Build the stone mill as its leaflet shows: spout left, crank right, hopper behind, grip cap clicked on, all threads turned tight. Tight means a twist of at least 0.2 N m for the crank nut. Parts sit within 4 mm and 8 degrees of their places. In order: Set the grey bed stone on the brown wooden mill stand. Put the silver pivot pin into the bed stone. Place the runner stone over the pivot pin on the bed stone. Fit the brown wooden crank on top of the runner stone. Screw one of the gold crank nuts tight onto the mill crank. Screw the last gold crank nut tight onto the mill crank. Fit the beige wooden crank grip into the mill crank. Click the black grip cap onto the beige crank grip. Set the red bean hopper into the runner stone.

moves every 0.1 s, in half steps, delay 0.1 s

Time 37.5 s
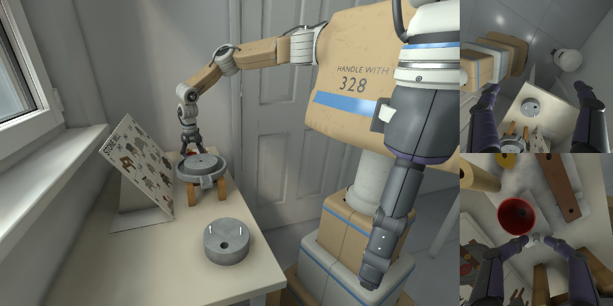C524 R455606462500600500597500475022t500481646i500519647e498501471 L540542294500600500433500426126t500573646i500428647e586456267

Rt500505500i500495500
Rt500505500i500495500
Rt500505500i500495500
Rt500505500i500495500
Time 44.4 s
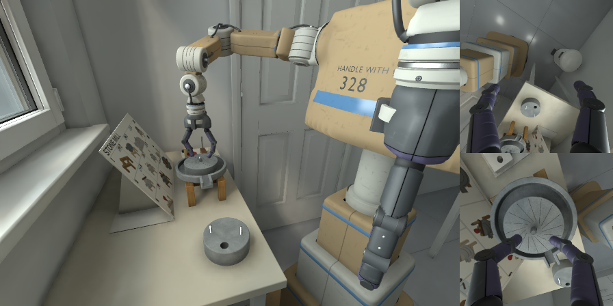C524 R471576417500600500598500482057t500462646i500535647e493485461 L541542294500600500433500426126t500573646i500428647e586456268

R533518412500436500500t500476500i500526500
R536518405499430502500i500516499
R539518403499428502500t500497500
R539520403500428500500
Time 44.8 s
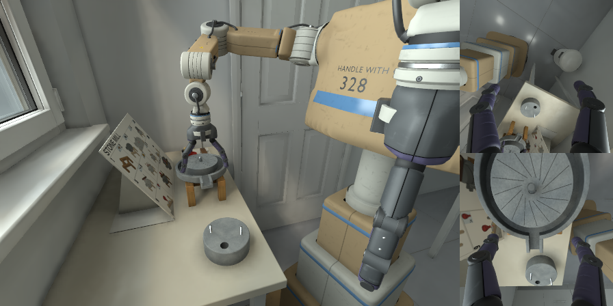C524 R478581397500600501594500534126t500426646i500573647e487485440 L540542293500600500433500426126t500573646i500428647e586456268

R539520403498428499500
R537518403498428499500
R537518403500428500500
R537520403500430500500e520506395
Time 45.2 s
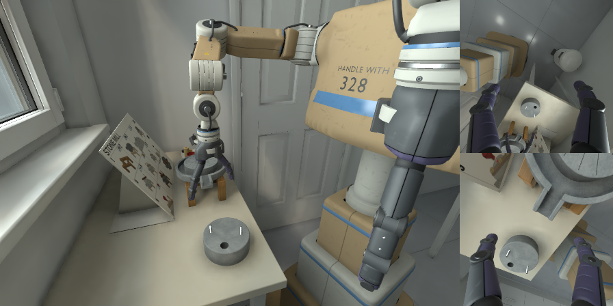C524 R484585379500600501569499573126t500425646i500575647e487487424 L541542293500600500433500426126t500573646i500428647e586456268

R535518406497432501500
R530514422497442501500
R526512439498454499500
R516508461498468499500
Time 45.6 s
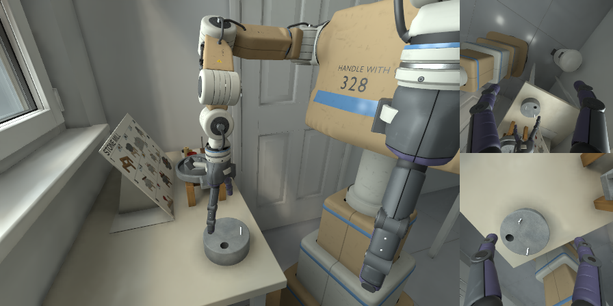C524 R492590357500600501522499598126t500425646i500575647e494489400 L541542293500600500433500426126t500573646i500428647e586455268

R511502476497480501500
R506500489
R503498499
hold
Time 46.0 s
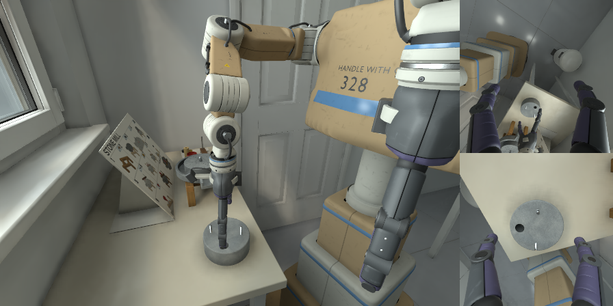C524 R494591352500600500509500600126t500425646i500575647e496489397 L541542293500600500433500426126t500573646i500428647e586455268

hold
hold
hold
R500498506
hold
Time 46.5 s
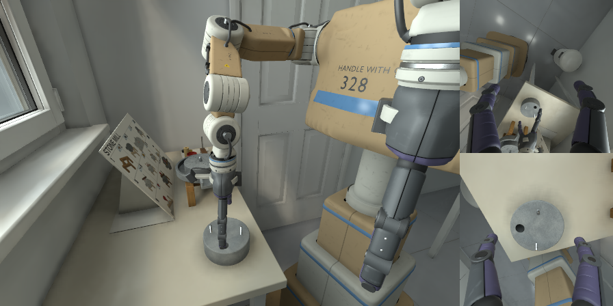C524 R494591352500600500510500600126t500425646i500575647e496489397 L541542293500600500433500426126t500573646i500428647e586455268

hold
hold
R499506502
R499518502502498501500
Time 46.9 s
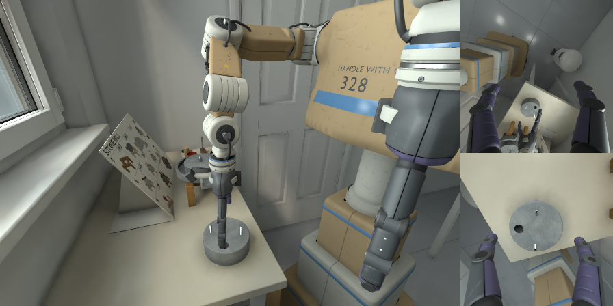C524 R493591353500600500510500600126t500425646i500575647e495489398 L541542293500600500433500426126t500573646i500428647e586455268

R502536501
R502548501
R502546501
R501540503
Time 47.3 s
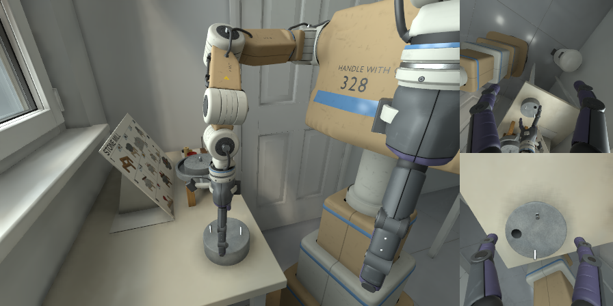C524 R493599353500600501509499600126t500425646i500575647e497495396 L541542293500600500433500426126t500573646i500428647e586455268

R501530503
R501520503
R501508503
hold
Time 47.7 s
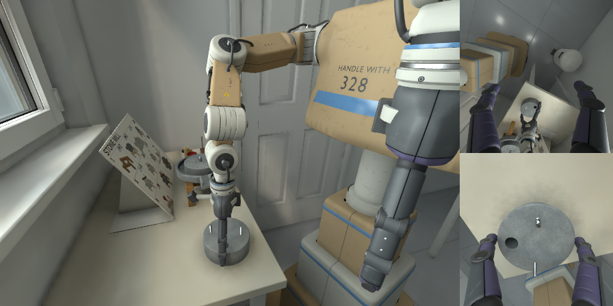C524 R493606353500600501509499600126t500425646i500575647e498500394 L541542293500600500433500426126t500573646i500428647e586455268

hold
R502496501
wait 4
R502496501
hold
hold
hold
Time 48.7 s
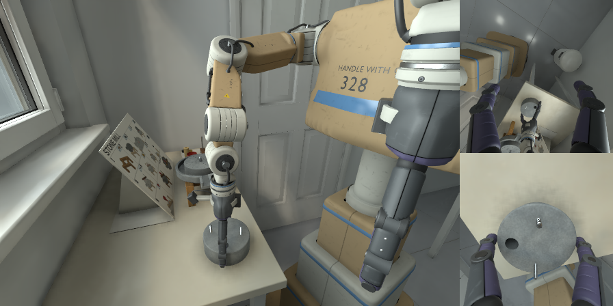C524 R493606353500600501509499600126t500425646i500574647e498501394 L541542293500600500433500426126t500573646i500428647e586455268

R503498503t500506500i500494500
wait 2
Rt500503500i500502500
Rt500505502i500491503
Rt500518504i500470505
Rt500530504i500451502
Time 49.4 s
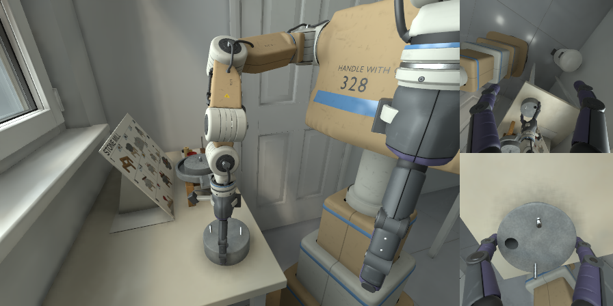C524 R493607353500600501509499600122t500431647i500569647e498501394 L541542293500600500433500426126t500573646i500428647e586455268

Rt500534503i500448500
Rt500535503
hold
R501492503t500533502
R501482503i500448499
R501462503
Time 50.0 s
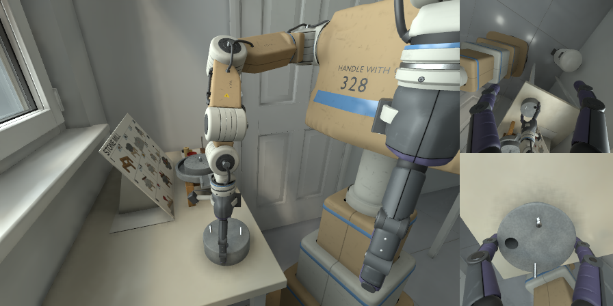C524 R493606353500600501509499600118t500433647i500567648e498501394 L541542293500600500433500426126t500573646i500428647e586456268

R501436503
R499416510500506500500
R494398523500512500500
R488398540500520500500
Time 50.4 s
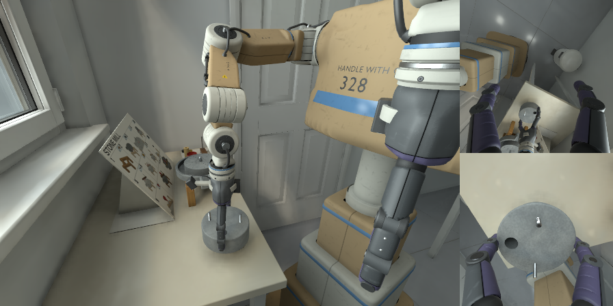C524 R493594354500600500512500599116t500434647i500567648e495493397 L541542293500600500433500426126t500573646i500428647e586455268

R482412555500526500500
R481428565501530498500
R476434572501536498500e486462569
R474442578503538499500e489468573
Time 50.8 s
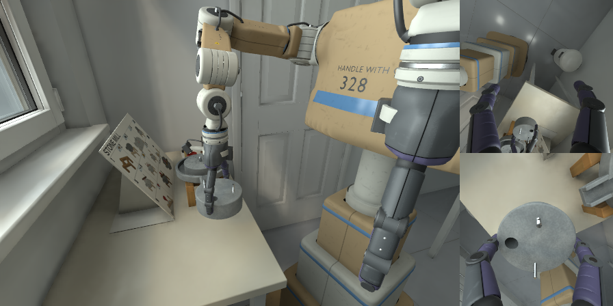C524 R488577368500600500535500594117t500434647i500567647e490480416 L540542293500600500433500426126t500573646i500428647e586455267

R474452580503540499500e493476574
R475458582503540499500e497482575
R474462586502540501500e500486577
R474464586500542500500e505488574
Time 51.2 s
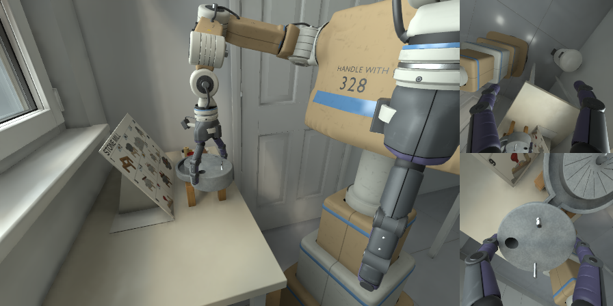C524 R482570384500600500558500582117t500433647i500567647e489477429 L540542294500600500433500426126t500573646i500428647e586456267

R472466585500542500500e510490574
R473468582503542499500e512494568
R474470584503542499500e515496565
R476472580502540501500e517498559
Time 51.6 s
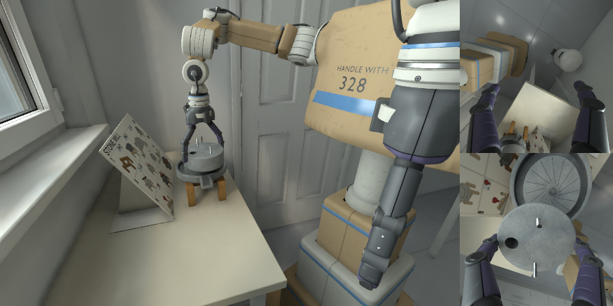C524 R476566402501600500581499559118t500433647i500567647e491475447 L540542294500600500433500426126t500573646i500428647e586456267

R476474579502538501500e518500555
R480480567502532501500e515504541
R485488548502524501500e510506527
R492496529502516501500e504506512
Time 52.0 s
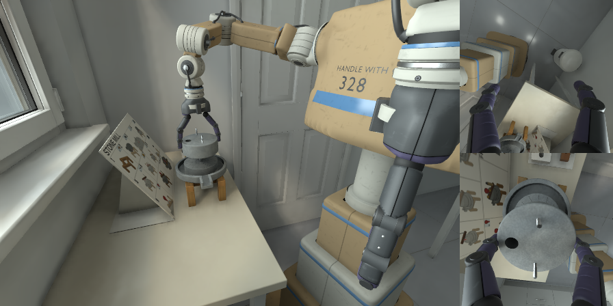C524 R470563419501600500594499534118t500433647i500567647e495476462 L540542294500600500433500426126t500573646i500428647e587456267

R498502512502508501500e498506499
R501500503e496502492
Re498498495
R504490499
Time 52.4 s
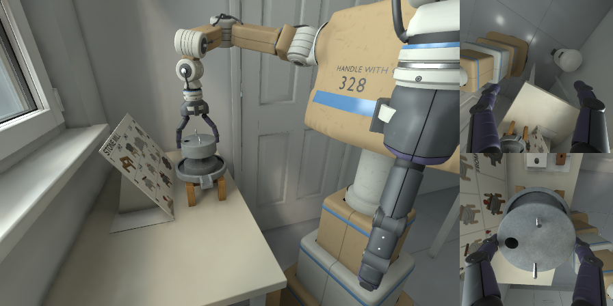C524 R469566421501600501595499531118t500433647i500567647e495477463 L540542293500600500433500426126t500573646i500428647e587456267

hold
hold
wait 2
R505488498
hold
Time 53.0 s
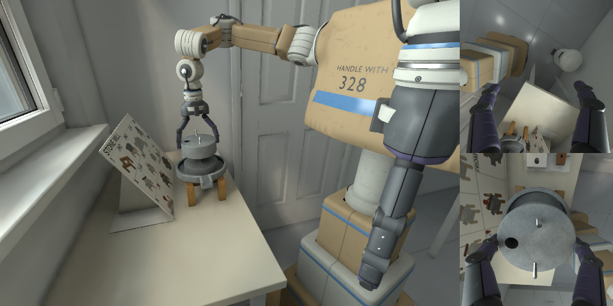C524 R469566421501600501595499531118t500433647i500567647e495478463 L540542294500600500433500426126t500573646i500428647e587456267

R505488498
hold
hold
R504494499498500499500
R504500499
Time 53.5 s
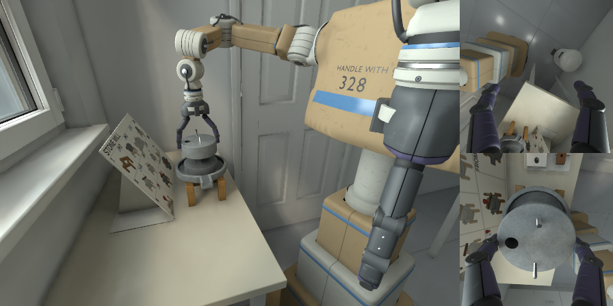C524 R469566421501600501595499531118t500433647i500567647e495478463 L540542294500600500433500426126t500573646i500428647e587455267

R504506501498498499500
R504506501498498499500
R504506501498500499500
R504506499
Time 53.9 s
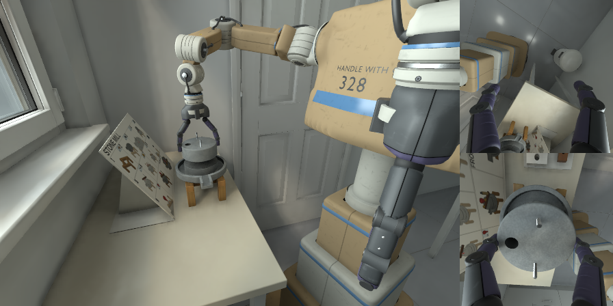C524 R470570421501600499595499532118t500433647i500567647e495480464 L540542294500600500433500426126t500573646i500428647e587456267

R504508499
R504508499
R503506499
R503502499
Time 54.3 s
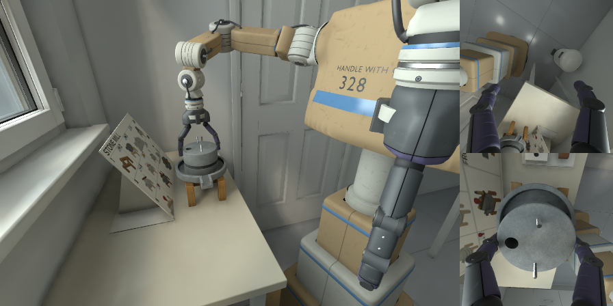C524 R470573421502600499595499532118t500433647i500567647e495481463 L540542294500600500433500426126t500573646i500428647e587456267

hold
hold
R503498499t500525503i500461502
Rt500508502i500487503
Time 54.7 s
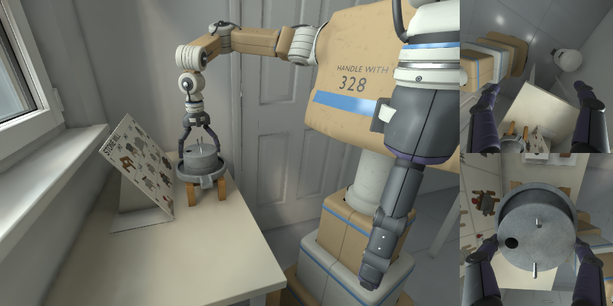C524 R470575421501600499595499532118t500433647i500567647e494482463 L540542294500600500433500426126t500573646i500428647e586455267

Rt500499500i500501500
Rt500497500i500503501
Rt500495500
R504496499t500493500i500502501
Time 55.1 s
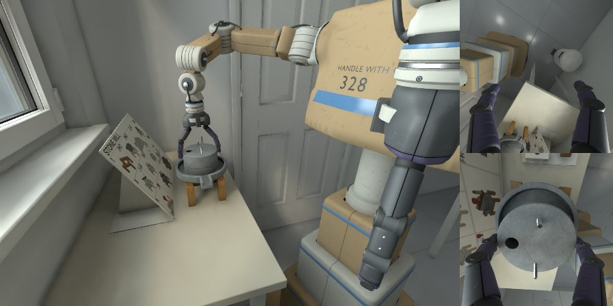C524 R470575421501600499595499532123t500431646i500571647e494482463 L541542294500600500433500426126t500573646i500428647e586456267

Rt500495500i500501500
Rt500498500i500501500
R504494499t500501500
R504482499
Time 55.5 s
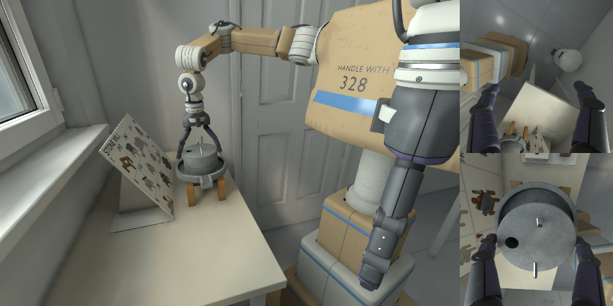C524 R470575421501600499595499532126t500424646i500574647e494482463 L541542294500600500433500426126t500573646i500428647e586456268

R503466499e503480499
R503440499e506470500
R503422499e509464503
R504434501
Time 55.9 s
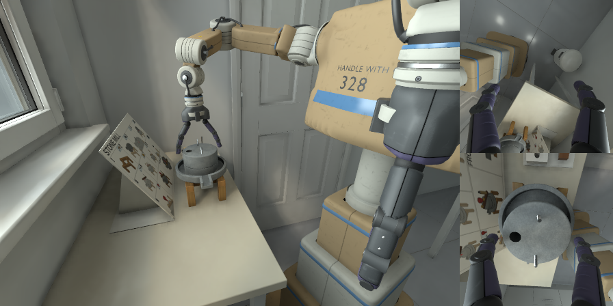C524 R469568421501600499595499532126t500426646i500574647e495479464 L540542294500600500433500426126t500573646i500428647e586456268

R504452501
R504476499
R503490499
hold
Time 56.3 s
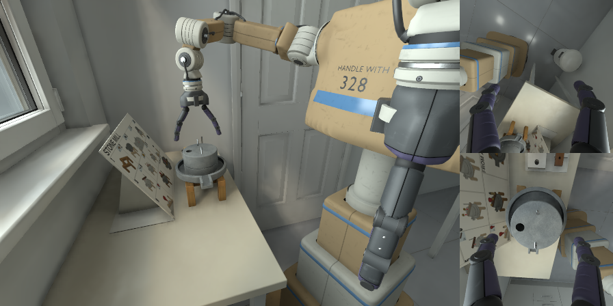C524 R470558421501600499595499532126t500426646i500574647e497474465 L541542294500600500433500426126t500573646i500428647e586456268

hold
B500499500
B501491496
B502476488
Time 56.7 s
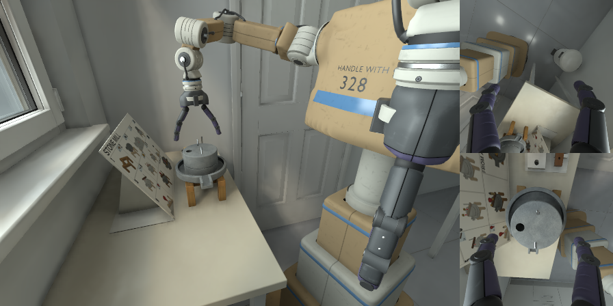C524 R470558421501600499595499532126t500426646i500574647e497474465 L540542294500600500433500426126t500573646i500428647e586456268

B503462481
B504453477
B505451477
B504458480
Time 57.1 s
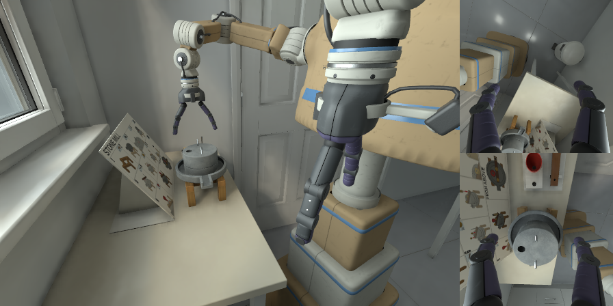C524 R462559443502600499597499526126t500426646i500574647e492475488 L526542312500600500429500430126t500573646i500428647e568456285

B503470485
B501487493
hold
hold
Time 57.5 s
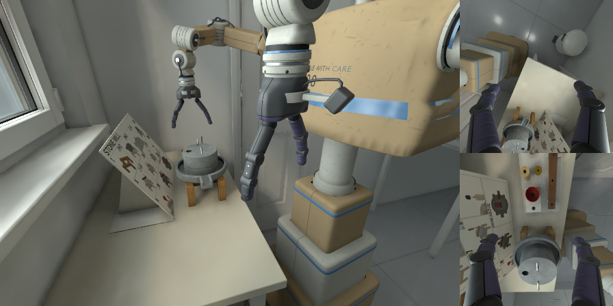C524 R459559456501600498597499523126t500426646i500574647e490474496 L517542323500600500426500432126t500573646i500428647e562456291

hold
hold
hold
hold
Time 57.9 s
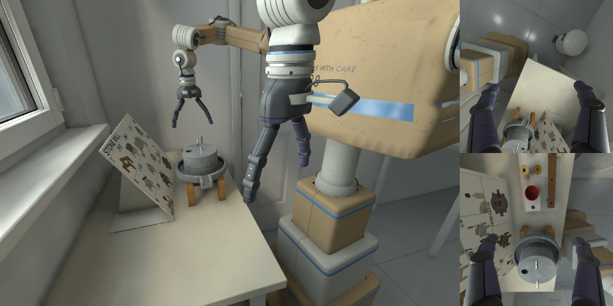C524 R459558456501600499597499523126t500426646i500574647e490474497 L518542322500600500426500432126t500573646i500428647e561456292

hold
R506506506t500505500i500494500 L505498498
R505520521t500512500i500488500
R508542543500498500500i500489499
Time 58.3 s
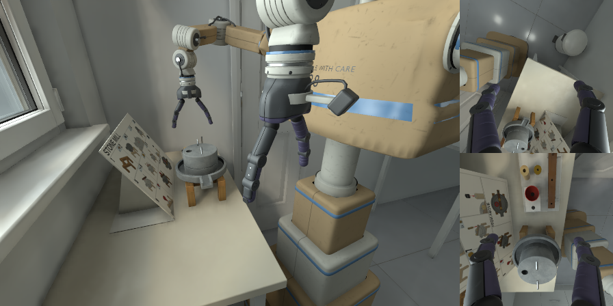C524 R459559456501600499597499523126t500427646i500573648e490475497 L518542322500600500426500432126t500573646i500428647e561456292

R510558561499496502500t500510500i500491499
R512572572501494503500t500507499i500491499
R513578577501494503500t500505500i500489500
R512580579501494503500t500505500i500489500
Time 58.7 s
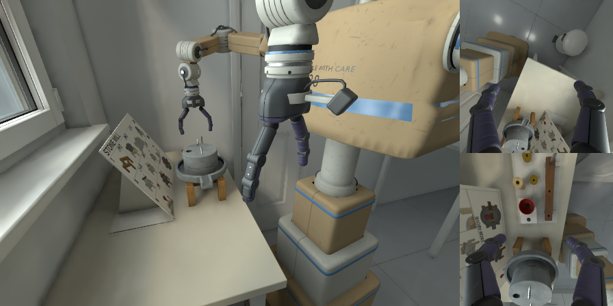C524 R461573470501600499597499526099t500442646i500557647e496485507 L518542323500600500426500432126t500573646i500428647e561456292

R512580579501494503500t500506500i500488500e527550537
R512574572501494503500t500508500i500489500e528550529 L503498499e497502501
R513564566t500508500i500489500e522538521
R510546550501498503500t500508500i500488500e515524512
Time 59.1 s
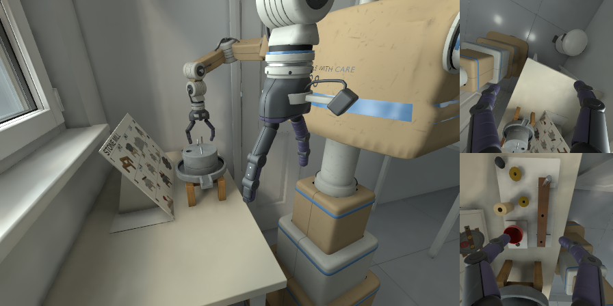C524 R463591487501600500595499530078t500449646i500544647e501494514 L518542323500600500426500432126t500573646i500428647e561456292

R506526530t500507500i500488500
R504510512499498502500t500507500i500489500
Rt500508500i500495500
Rt500511500i500496500
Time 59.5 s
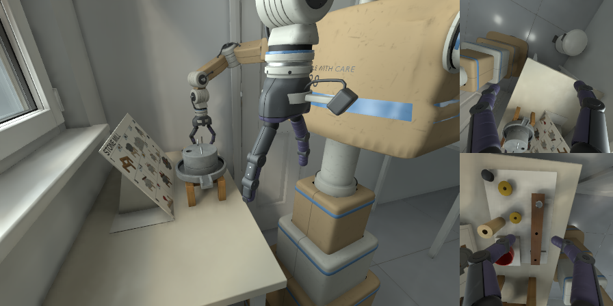C524 R464597492500600500595500531058t500457646i500532647e503496515 L518542323500600500426500432126t500573646i500428647e561456292

Rt500512500
Rt500503499i500492498
Rt500511497i500480494
Rt500502500i500501500
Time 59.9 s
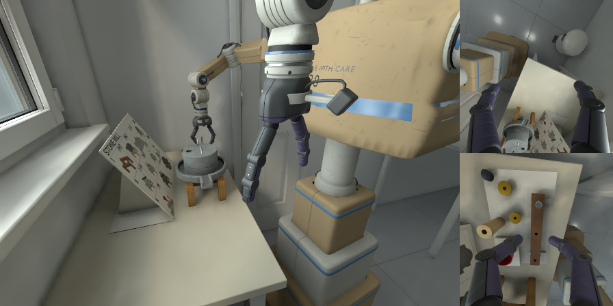C524 R464597492500600500595500532042t500469646i500528647e503496515 L518542323500600500426500432126t500573646i500428647e561456292

R502496501
Ri500511503
hold
hold
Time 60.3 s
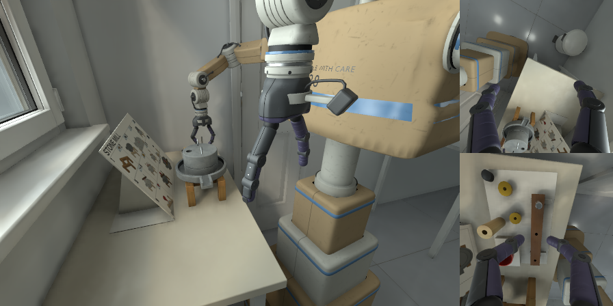C524 R464597493500600500595500532040t500471646i500527647e503496515 L518542323500600500426500432126t500573646i500428647e561456292

R504510499
R504526501
R502542501
R503548499
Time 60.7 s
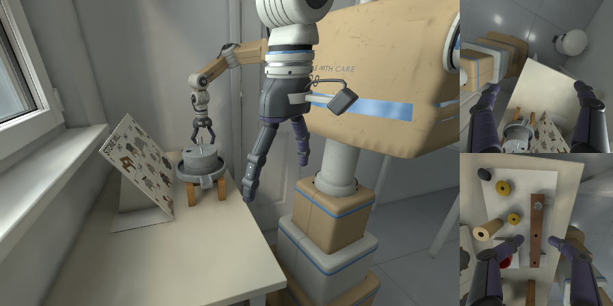C524 R464601493500600500595500531040t500471646i500528647e501498513 L518542323500600500426500432126t500573646i500428647e561456292

R503538499502502501500
R502524501
R503512499499500502500
hold
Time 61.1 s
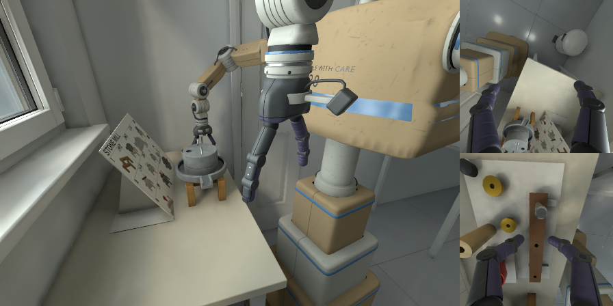C524 R464609493501600500595499531040t500471646i500528647e499500511 L518542323500600500426500432126t500573646i500428647e561456292

hold
hold
Rt500505500i500495500
hold
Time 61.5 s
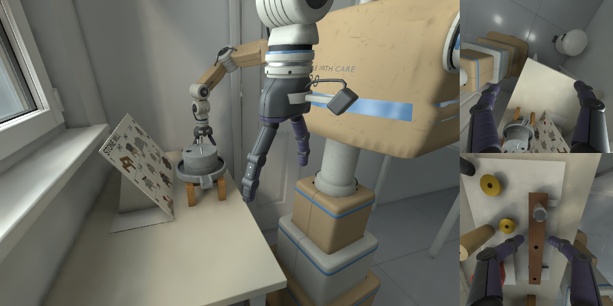C524 R464609493500600500595500531040t500471646i500528647e499500511 L518542323500600500426500432126t500573646i500428647e561456292

Rt500505500i500495500
Rt500505500i500495500
Rt500505500i500495500
Rt500505500i500495500
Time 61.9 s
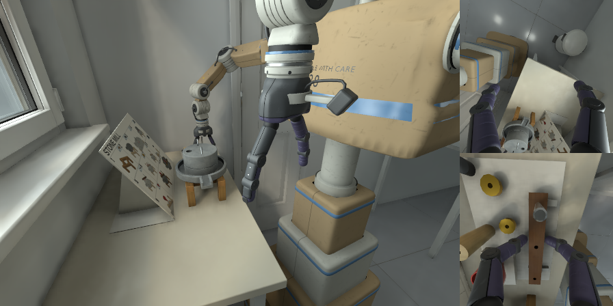C524 R464609493500600500595500531026t500479646i500521647e499500511 L518542323500600500426500432126t500573646i500428647e561456292

Rt500505500i500495500
Rt500505498i500492497
Rt500516493i500477490
Rt500525487i500464479
R503494499t500528486i500461477
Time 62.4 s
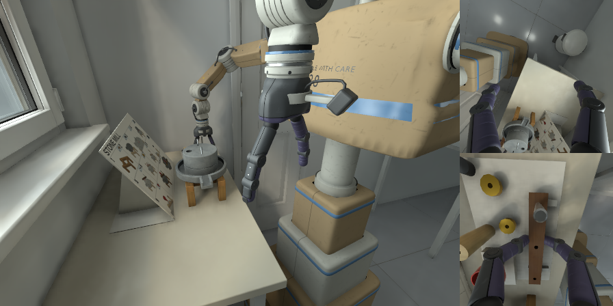C524 R464609493500600500595500531020t500482646i500519646e499500511 L518542323500600500426500432126t500573646i500428647e561456292

R503484499i500460477
R503472499t500527486i500461477
R503460499
R504452499
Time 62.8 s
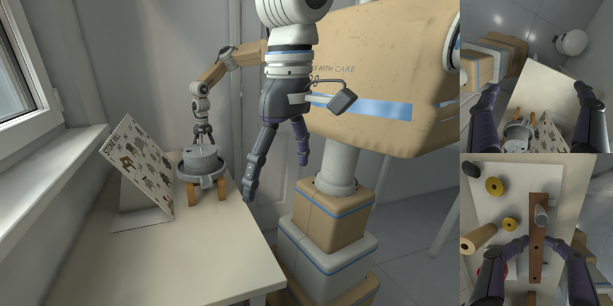C524 R464605493500600500595500531019t500482645i500518646e501499513 L518542323500600500426500432126t500573646i500428647e561456292

R503456499
R503466499
R503480499
hold
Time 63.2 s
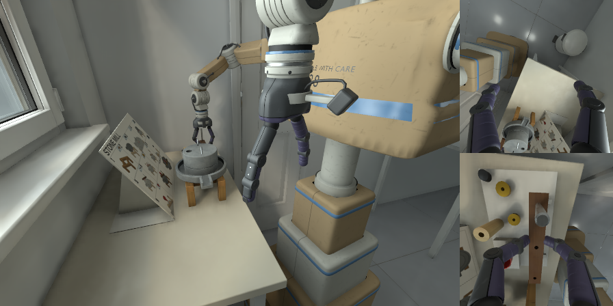C524 R464598493500600500595500531019t500482645i500518646e503497515 L518542322500600500426500432126t500573646i500428647e561456292

hold
hold
R503480499
R502460494
R503436484
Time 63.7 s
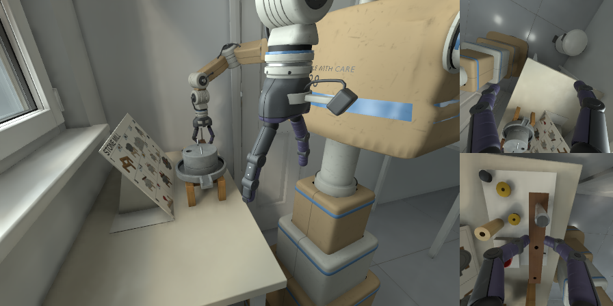C524 R464597493500600500595500531019t500482645i500518646e503496515 L518542323500600500426500432126t500573646i500428647e561456292

R504416472501500498500
R505410457
R504416442
R504424429e468468470
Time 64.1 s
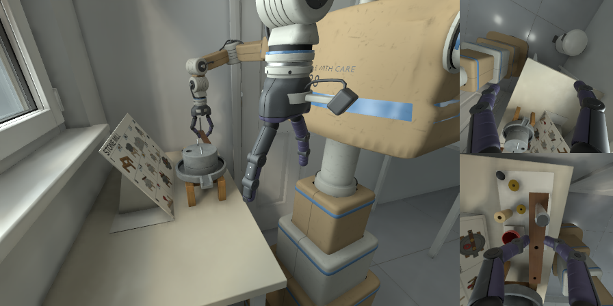C524 R464581487500600500595500531019t500482645i500518646e505493516 L518542323500600500426500432126t500573646i500428647e561456292

R505432419499500496500e459456460
R506440413e455444448
R507448409e456440440
R506450405501502496500e456442433
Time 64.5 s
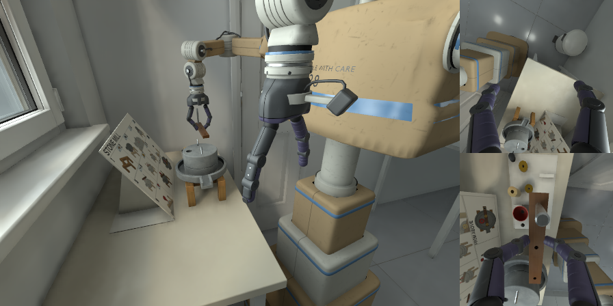C524 R464567471501600500595499531019t500482645i500518646e497485509 L518542322500600500426500432126t500573646i500428647e561456292

R508456405499502496500e460444426
R507462403e466448422
R508468401499500497500e467460418
R507482403e469478421
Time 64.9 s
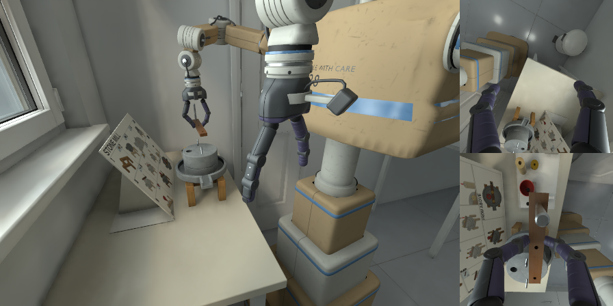C524 R465558451503600500595497530019t500482645i500518646e489472494 L518542322500600500426500432126t500573646i500428647e561456292

R507498413499500497500e472492424
R504514446e481506453
R504524478e488512479
R504516495
